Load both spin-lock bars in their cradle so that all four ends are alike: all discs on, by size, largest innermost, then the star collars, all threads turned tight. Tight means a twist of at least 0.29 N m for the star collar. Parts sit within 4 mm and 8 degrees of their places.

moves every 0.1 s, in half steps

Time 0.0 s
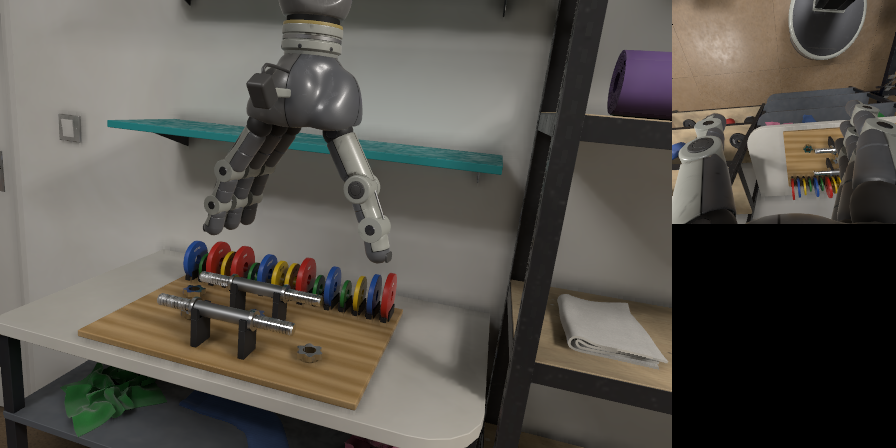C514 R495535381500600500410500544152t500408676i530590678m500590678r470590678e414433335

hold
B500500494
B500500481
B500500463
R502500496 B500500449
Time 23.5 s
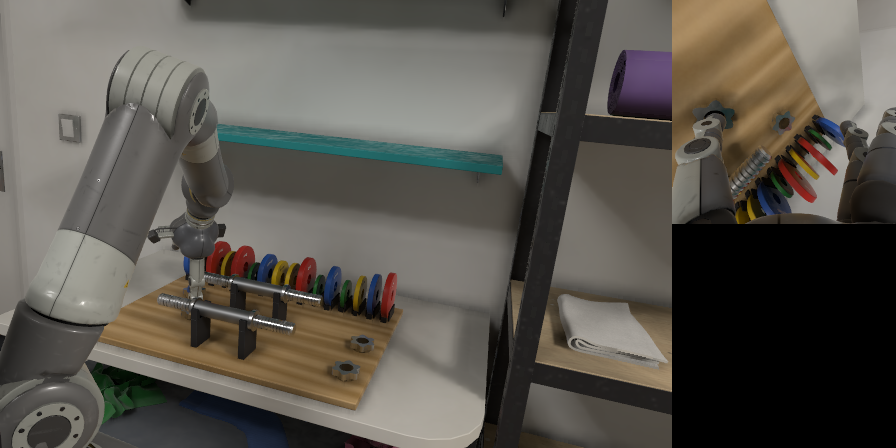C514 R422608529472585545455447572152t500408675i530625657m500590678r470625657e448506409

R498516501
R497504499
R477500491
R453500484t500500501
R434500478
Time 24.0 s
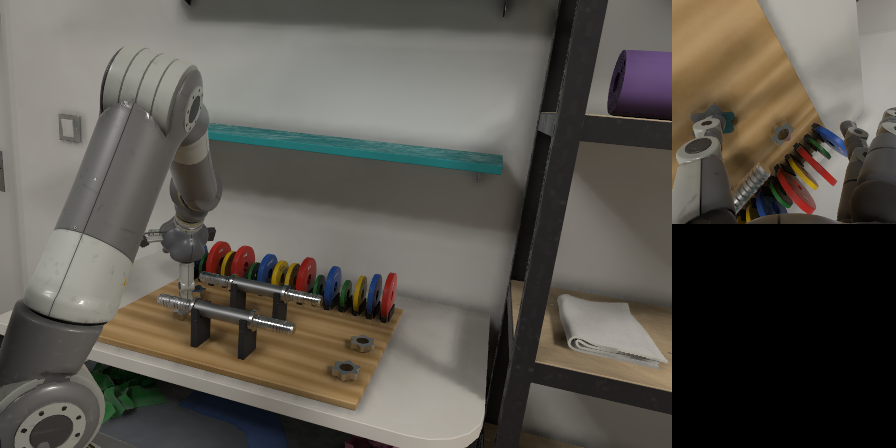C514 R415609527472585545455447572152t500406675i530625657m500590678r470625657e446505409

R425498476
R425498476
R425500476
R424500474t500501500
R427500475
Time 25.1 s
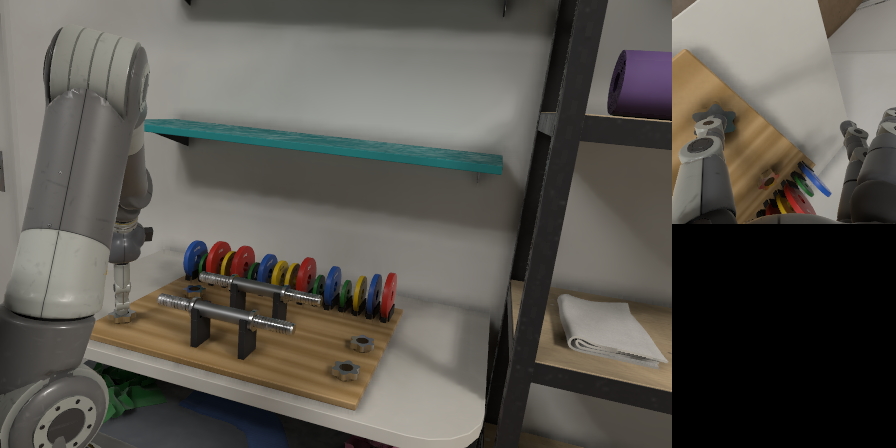C514 R386609517472585545455447572152t500408676i530625657m500590678r470625657e432501405

R500496500t500499500
R499476498
R503458501
R519458521
R539472546
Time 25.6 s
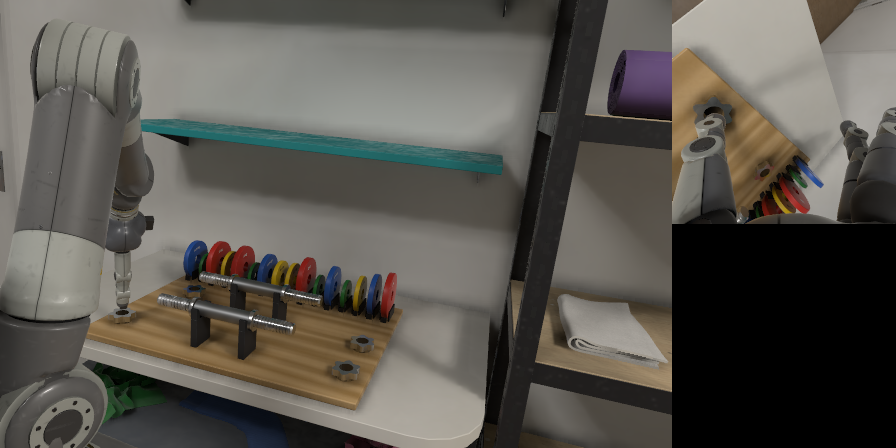C514 R388602519472585545455447572152t500407676i530625657m500590678r470625657e431501402

R552482569
R555486576
R556488578
R559488578
R559488578
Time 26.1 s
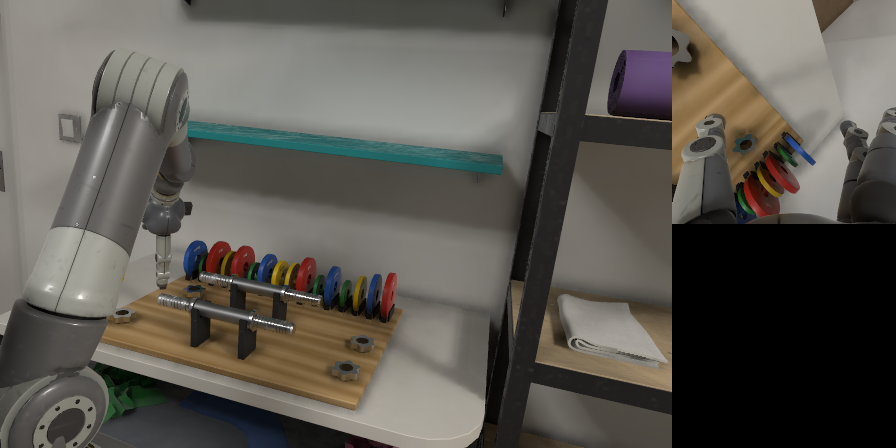C514 R401598537472585544455447572152t500407676i530625657m500590678r470625657e441507417

R555488576
R549492568
R541496557
R523512537e520524530
R506524520
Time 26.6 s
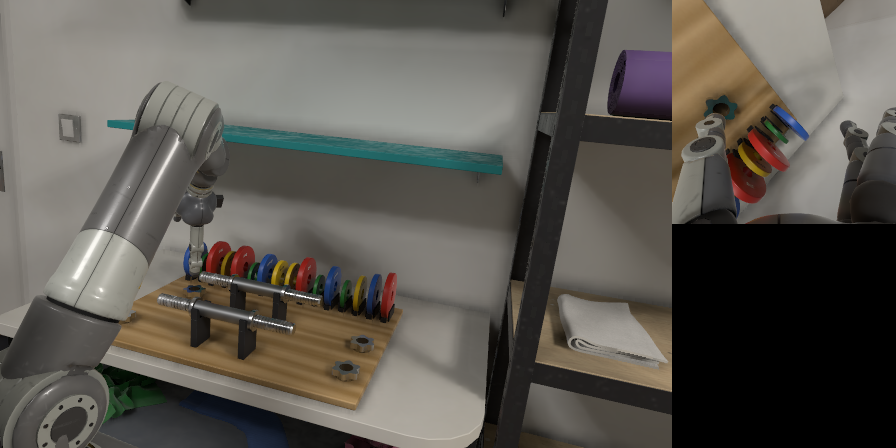C514 R415597557472585544455447572152t500407676i530625657m500590678r470625657e448516431

R500518507
hold
R501500497
hold
hold
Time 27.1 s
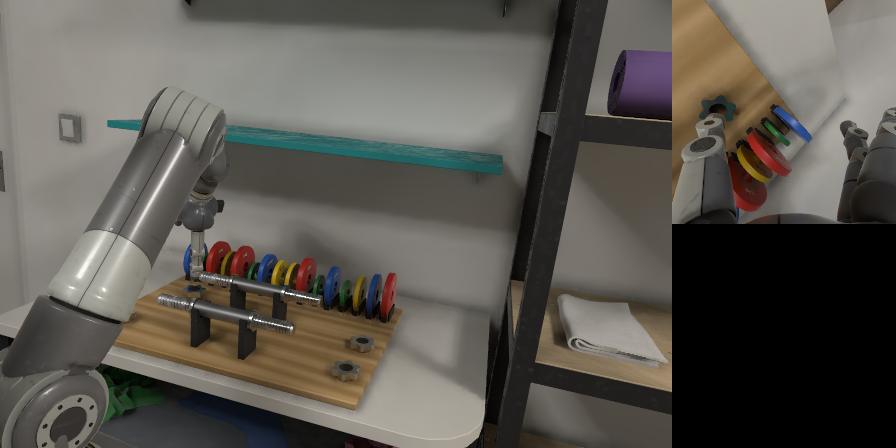C514 R415600557472585545455447572152t500407676i530625657m500590678r470625657e449517432

hold
R499498498
hold
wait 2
R498522504
R496544508
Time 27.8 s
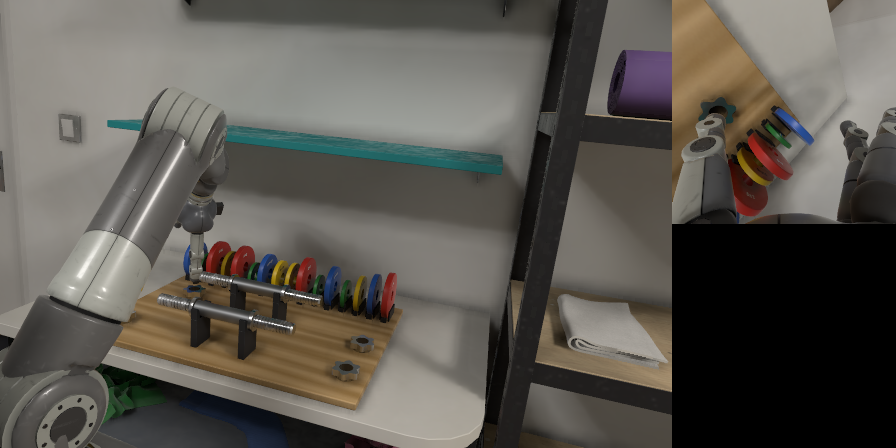C514 R415601557472585545455447572152t500407676i530625657m500590678r470625657e449518432

R497546509
R499532506
R498514501
R496506498
R476502483
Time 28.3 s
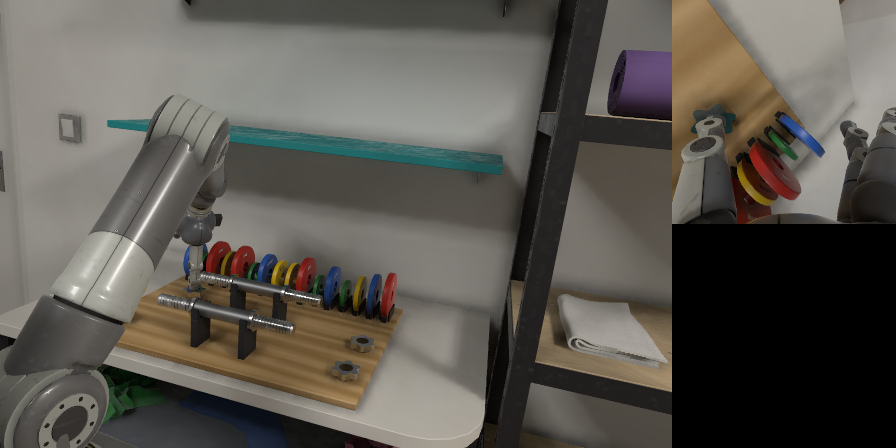C514 R414609559472585545455447572152t500407676i530625657m500590678r470625657e450520435

R453500467
R436498457
R432498454
R440498459
R453500467t500500499
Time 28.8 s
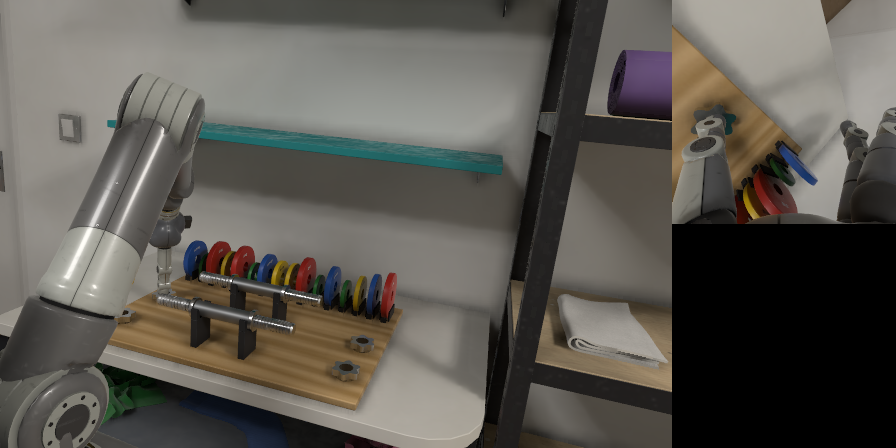C514 R397609547472585545455447572152t500407676i530625657m500590678r470625657e442513429

R476500483
R494500495t500500499
hold
hold
R499476498500502500500
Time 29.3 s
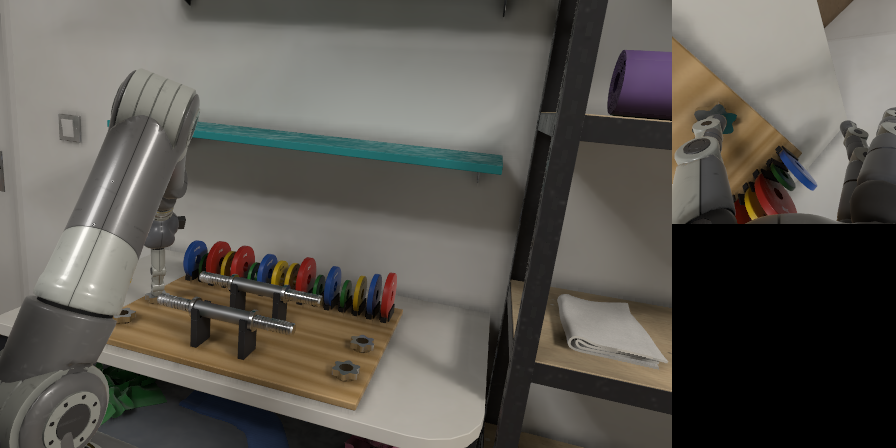C514 R396609546472585545455447572152t500408675i530625657m500590678r470625657e441512427

R502456496500506500500
R511462502500518500500
R521484510500530500500t500505501m500496500
R526498516500534500500t500513501m500488500
R527500515502536499500t500513500m500489500
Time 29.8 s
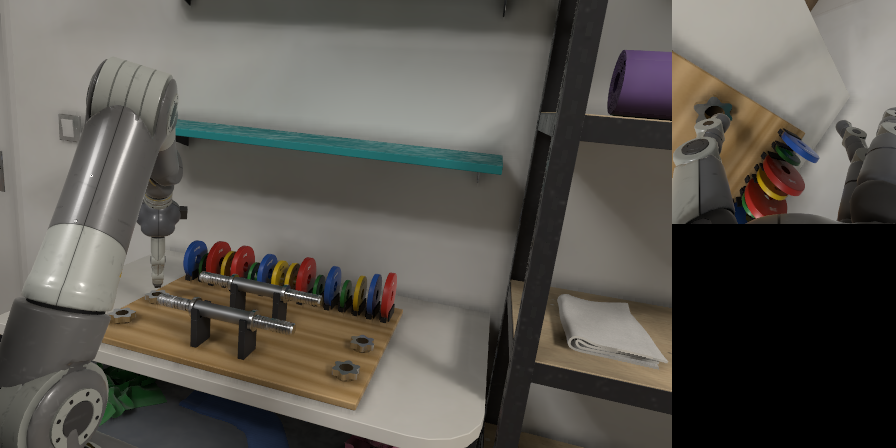C514 R399602548481585550471447579148t500413676i530625657m500584679r470625657e435509423

R534502518502536499500t500510499m500490499
R535502519502534499500t500500501m500496501
R540504523502534499500t500511503i500497503m500479503r500497503
R544504525502536499500t500501500i500499500m500498500r500499500
R549506529502536499500i500500499r500500499
